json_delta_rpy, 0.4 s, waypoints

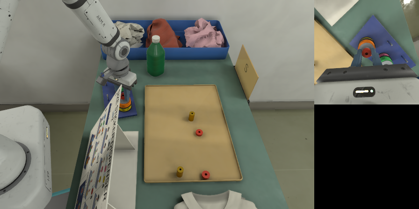R 447 224 77, 0 0 -100, -67 74 0, 26. Base. Camera 365 -398 720, 22 62 -75, 95 -32 1

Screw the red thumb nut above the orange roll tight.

{"arm": {"position": {"x": -0.1, "y": 1.0, "z": -0.2}, "grip": 0.34}, "base": {"forward": 0.2, "left": 0.0, "turn_left": 0.0}}
